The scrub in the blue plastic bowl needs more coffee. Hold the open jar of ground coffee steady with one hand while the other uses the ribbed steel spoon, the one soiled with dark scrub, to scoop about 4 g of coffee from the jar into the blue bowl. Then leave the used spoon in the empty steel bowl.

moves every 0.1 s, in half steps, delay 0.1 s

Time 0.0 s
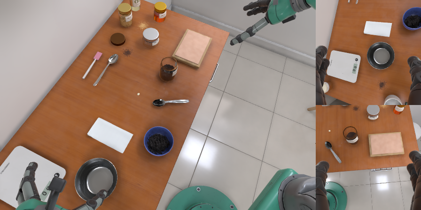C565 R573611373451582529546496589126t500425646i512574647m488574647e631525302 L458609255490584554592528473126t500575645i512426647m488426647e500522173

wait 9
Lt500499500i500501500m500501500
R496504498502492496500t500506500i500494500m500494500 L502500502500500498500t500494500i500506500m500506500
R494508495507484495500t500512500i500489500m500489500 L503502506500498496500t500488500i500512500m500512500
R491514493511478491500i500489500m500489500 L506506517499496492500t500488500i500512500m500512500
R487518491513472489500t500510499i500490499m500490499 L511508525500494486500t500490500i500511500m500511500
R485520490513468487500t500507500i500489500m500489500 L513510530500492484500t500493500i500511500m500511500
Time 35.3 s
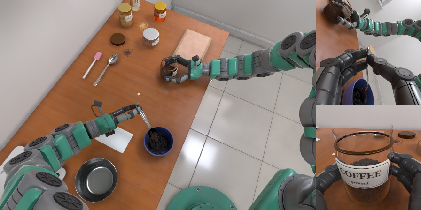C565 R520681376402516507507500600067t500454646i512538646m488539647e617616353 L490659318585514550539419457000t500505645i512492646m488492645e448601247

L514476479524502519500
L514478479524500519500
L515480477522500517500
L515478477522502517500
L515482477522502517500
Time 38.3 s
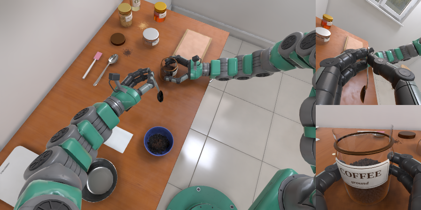C565 R520681376402516507507500600067t500454646i512538646m488539647e617616353 L499632340558518580576452456000t500505645i512492646m488492645e465577236

L510496608498476496500
L510496608498476498500
L512496606498476496500
L511504600500476498500
L514516590500478500500
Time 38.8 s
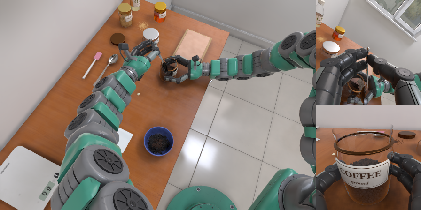C565 R520681376402516507507500600067t500454646i512538646m488539647e617616353 L502630368544517588580448471000t500505645i512492646m488492645e478580254

L517536562502482504500
L519558532505488511500
L517574508504492515500
L518576498504496515500e515548510
L517564496505498513500e509536511
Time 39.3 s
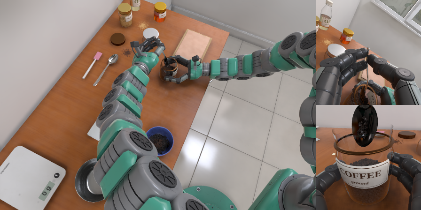C565 R520681376402516507507500600067t500454646i512538646m488539647e617616353 L506643379534518592586455477000t500505645i512492646m488492645e489591264

L513550495503498508500e505528509
L510536497e503520508
L508530497500500502500
L511524495498500500500
L515516496498500496500
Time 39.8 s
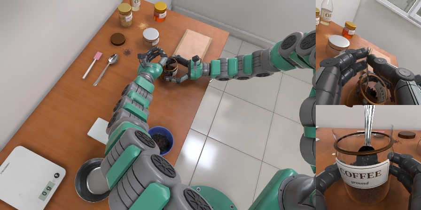C565 R520681376402516507507500600067t500454646i512538646m488539647e617616353 L509654378532518593589460477000t500505645i512492646m488492645e491598267

L517508494497500492500
L515500494497500492500
L510490497497500494500i500524487m500525486
L506482499498502496500
L498480500497502492500
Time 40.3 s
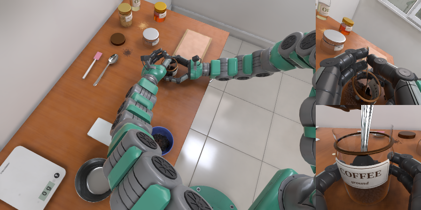C565 R520681376402516507507500600067t500454646i512538646m488539647e617616353 L513654377533518593586454479000t500505645i512492646m488492645e492598266

L490482503495500487500
L485486506496500483500
L479488508494500481500
L477494508492500477500
L475500507493500475500
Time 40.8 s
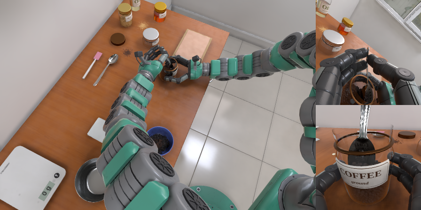C565 R520681376402516507507500600067t500454646i512538646m488539647e617616353 L509650378535517592579442480000t500505645i512492646m488492645e490595267

L477506508493500475500
L477510508492500477500
L477512508492500477500
L477510506493500475500
L479510506493500475500
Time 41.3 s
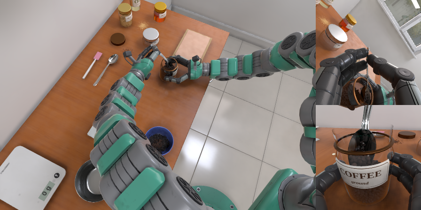C565 R520681376402516507508500600067t500454646i512538646m488539647e617616353 L503652380539516591565425485000t500505645i512492646m488492645e486597271

L479512506493500475500
L477514508493498475500
L479510508492498477500
L479506506492500477500
L481506506492500477500
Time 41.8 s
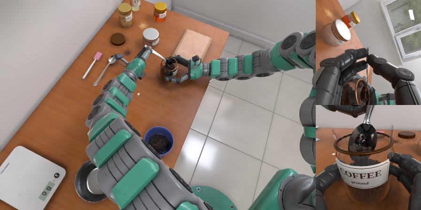C565 R520681376402516507507500600067t500454646i512538646m488539647e617616353 L498655381542513590547412491000t500505645i512492646m488492645e483602274

L481508506492500477500
L483508506492500477500
L481500504494498477500
L483488504494498479500
L487480505494500481500
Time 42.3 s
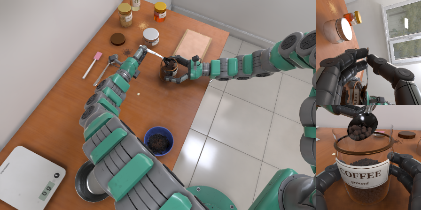C565 R520681376402516507507500600067t500454646i512538646m488539647e617616353 L493656383544510589528404497000t500505645i512492646m488492645e479607276

L490482503496500485500
L494488501
L498494502500500496500
hold
hold
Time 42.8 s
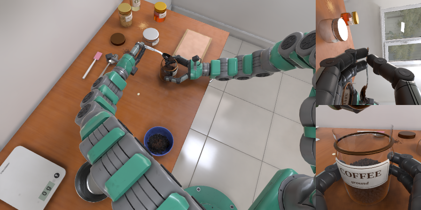C565 R520681376402516507507500600067t500454646i512538646m488539647e617616353 L491653383545508589519402499000t500505645i512492646m488492645e478606276

hold
hold
hold
L498502484500504500500
L496504465500510500500
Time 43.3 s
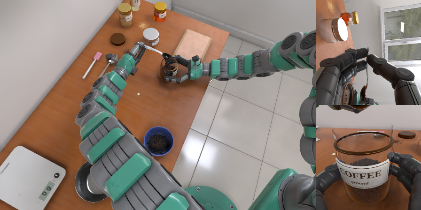C565 R520681376402516507507500600067t500454646i512538646m488539647e617616353 L491653383545508589519402499000t500505645i512492646m488492645e478606276

L490504447500516500500
L489504434500520500500
L488504424500524500500
L488504422500524500500
L488506422500526500500
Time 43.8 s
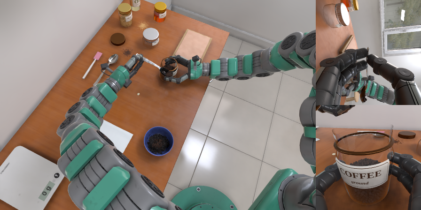C565 R520681376402516507507500600067t500454646i512538646m488539647e617616353 L490654367558508581519402496000t500505645i512492646m488492645e469605269

L490506422500526500500
L490508422498526500500
L490506422500526500500
L488508422500526500500
L488506422500526500500
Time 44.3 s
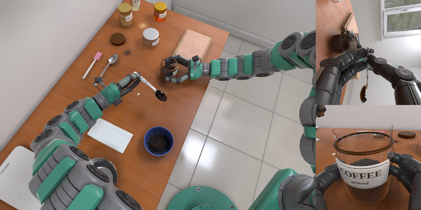C565 R520681376402516507507500600067t500454646i512538646m488539647e617616353 L488655347573509568518402493000t500505645i512492646m488492645e457605260

L490508424500524500500
L494512429502524500500
L495522437506522503500
L498526441510520505500
L503528450511516509500
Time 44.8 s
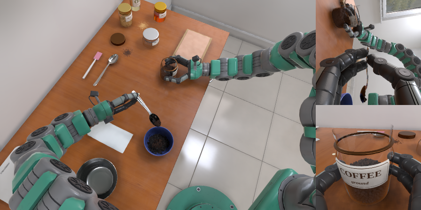C565 R520681376402516507507500600067t500454646i512538646m488539647e617616353 L486659329584509553518403487000t500505645i512492646m488492645e449607254

L504522460513512511500
L507508471517508514500
L508496479521504514500
L510488483522502517500
L509484487524502519500
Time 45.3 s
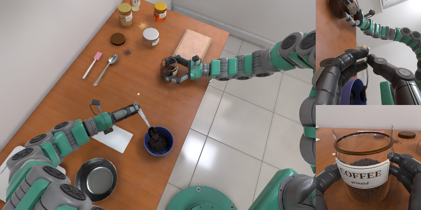C565 R520681376402516507507500600067t500454646i512538646m488539647e617616353 L488661320587511549528408472000t500505645i512492646m488492645e447607250

L512482485524502519500
L514482481524500519500
L514480479524500517500
L514476479524500519500
L514476479524502519500
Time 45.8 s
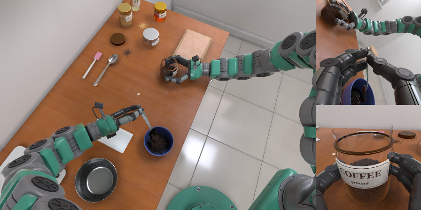C565 R520681376402516507507500600067t500454646i512538646m488539647e617616353 L491656316584515551542423453000t500505645i512492646m488492645e449598244

L517478478522502519500
L514478479522502517500
L515480477522500517500
L517486478522500517500
L517488478521502514500
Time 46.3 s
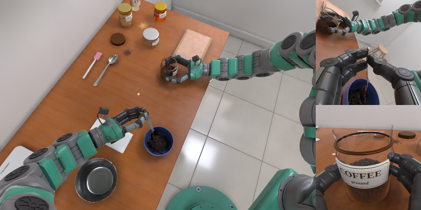C565 R520681376402516507507500600067t500454646i512538646m488539647e617616353 L496651310582517555553442439000t500505645i512492646m488492645e450590236

L517486478521502514500
L517488476521500514500
L517488476520500516500
L515488477519502514500
L512488481515502512500
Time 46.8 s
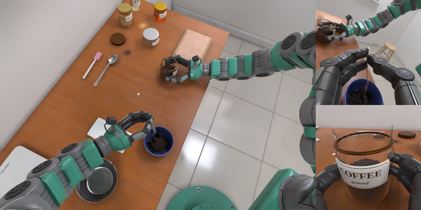C565 R520681376402516507507500600067t500454646i512538646m488539647e617616353 L500648304579518558560462430000t500505645i512492646m488492645e451586227

L509492487511500509500
L505496492
hold
L500500500500502500500
hold
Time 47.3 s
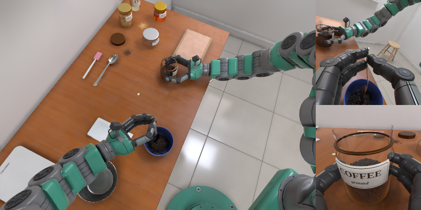C565 R520681376402516507507500600067t500454646i512538646m488539647e617616353 L502647302579518559562470427000t500505645i512492646m488492645e452584222

hold
hold
hold
hold
Rt500509499i500493499m500493499 L491484505494500495500
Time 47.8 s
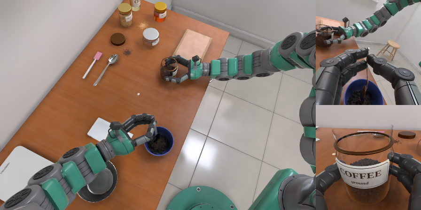C565 R520681376402516507507500600067t500454646i512538646m488539647e617616353 L502647302579518559561470427000t500505645i512492646m488492645e452584223

Rt500501500i500499500m500499500 L479466508487500491500
Rt500499500i500501500m500501500 L457460505479498486500
Rt500499500i500502500m500502500 L438466499476498483500
Rt500498500i500502500m500502500 L421480483476494483500
Rt500498500i500503500m500503500 L411496470475492485500
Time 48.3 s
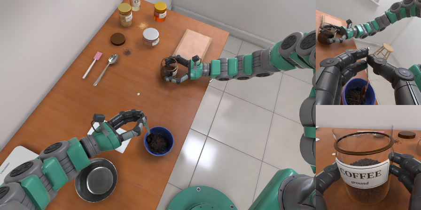C565 R520681376402516507508500600071t500452646i512540646m488541647e617616353 L492639302580519557558453433000t500505645i512492646m488492645e451579224

Rt500492500i500510500m500510500 L408506458477490487500
R502498500t500488500i500515500m500515500 L405512453477488489500
R510496499t500485500i500519500m500519500 L405514451477488489500
R522492498t500486500i500518500m500518500 L407516451477488489500
R539488496t500490500 L407520453477488491500
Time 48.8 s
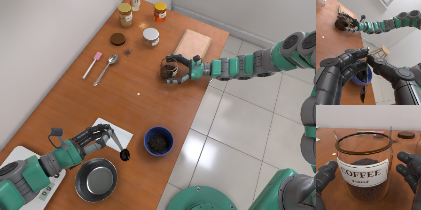C565 R522680376402516508508500600102t500438646i512557647m488557647e618616353 L467641291577522560557435451000t500505645i512492646m488492645e441580215

R551484496t500496500 L405518453477488491500
R559482494 L409518454479488492500
R559480496500500498500t500502500 L414522456481488492500i500523487m500526485
R555474498499502494500 L439538467483492492500
R545466497497504488500 L462554480487496493500
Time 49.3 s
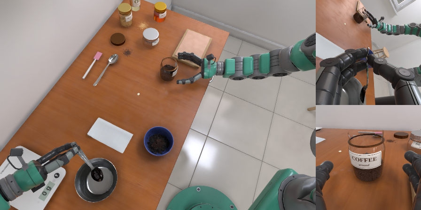C565 R535675375402517509509500600116t500432646i512566647m488566647e632612351 L444647279573528563556423470000t500505645i512492646m488492645e431584206

R533452496496506479500 L483568490490498495500
R525444497495506473500 L496574496494498495500
R522436500495508469500 L502568498496498498500
R518440498495510469500 L502558500496500500500
R516450500497508475500 L500546500496500500500
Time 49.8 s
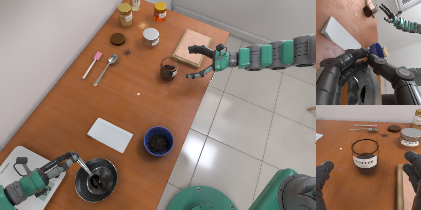C565 R543663374408537515516500599116t500433646i512566647m488566647e641591343 L441663277573529562553418476000t500505645i512492646m488492645e426597207

R512464499498504482500 L500536500
R506482499497502490500 L500524500
L500516500
hold
hold
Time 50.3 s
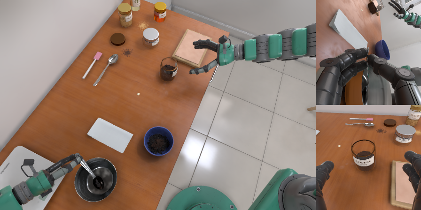C565 R545657374413547517520500598116t500433646i512566647m488566647e638575338 L441671277573529561552418477000t500505645i512492646m488493645e425604209

hold
hold
hold
hold
Lt500478487i500519491m500520489
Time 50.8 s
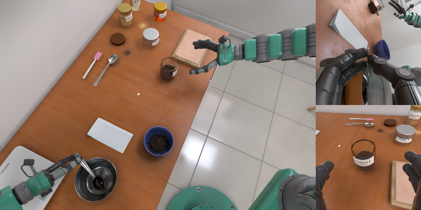C565 R545657374413547517520500598116t500433646i512566647m488566647e638576338 L441671277573530561552418477000t500505645i512492646m488493645e425604209

Lt500491496i500508497m500508496
Lt500501500i500499500m500499500
Lt500501500m500499500
Lt500501500i500498500m500498500
Lt500502499i500498499
Lt500506500i500495500m500495500
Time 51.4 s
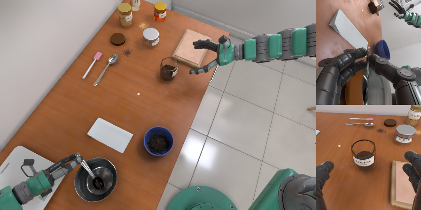C565 R545657374413547517520500598116t500433646i512566647m488566647e638576338 L441671277573530561552418477001t500508646i512489646m488490646e425604209

Lt500514499i500489500m500488500
Lt500514500m500488501
Lt500509500i500494501m500492501
Lm500498500
Li500499500
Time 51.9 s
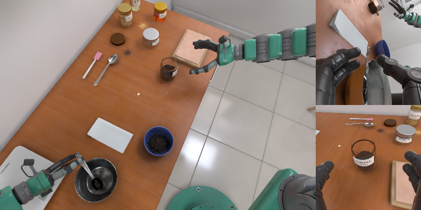C565 R545657374413547517520500598116t500433646i512566647m488566647e638576338 L441671277573530561552418477026t500522645i512479646m488479647e425604209

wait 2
L490498495t500505500i500495500m500495500
L481492486t500510500i500489500m500489500
L472486477t500515500i500484500m500484500
L467478472498500502500t500518500i500482500m500482500
L463458468493500507500t500514500i500486500m500485500
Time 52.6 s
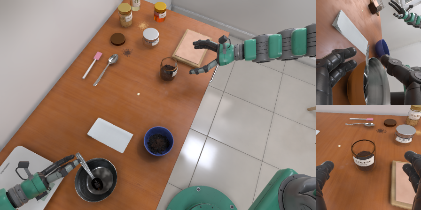C565 R545657374413547517520500598116t500433646i512566647m488566647e638576338 L438669274573530562553418477044t500531646i512470647m488470646e424604207

L460436465491500513500i500491500
L458416465486500519500
L460412465484500520500
L467422472484500518500
L476440479489502513500
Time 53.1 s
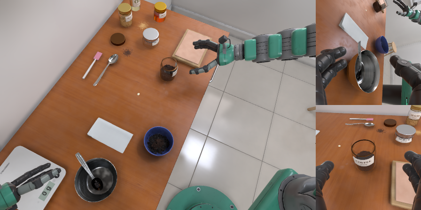C565 R545657374413547517520500598116t500433646i512566647m488566647e638576338 L427653265568545558563423486071t500545646i512456647m488456646e425586200

L487470489493502505500
L494490495498500502500
hold
hold
hold
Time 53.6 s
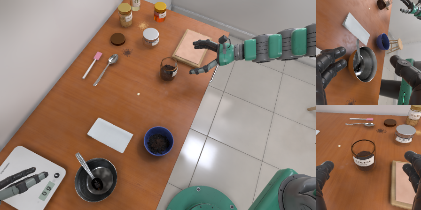C565 R545657374413547517520500598116t500433646i512566647m488566647e638576338 L424645262565552555567427490072t500545646i512456647m488456646e427577199

hold
hold
hold
hold
hold
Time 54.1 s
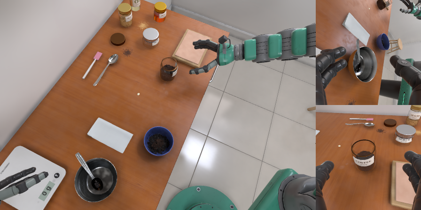C565 R545657374413547517520500598116t500433646i512566647m488566647e638576338 L424645262565552555567427490072t500545646i512456647m488456646e427578199

hold
hold
hold
hold
hold
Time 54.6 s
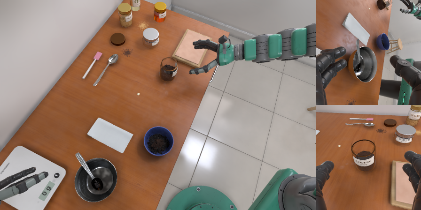C565 R545657374413547517520500598116t500433646i512566647m488566647e638576338 L424645262565552555567427490072t500545646i512456647m488456646e427578199

done
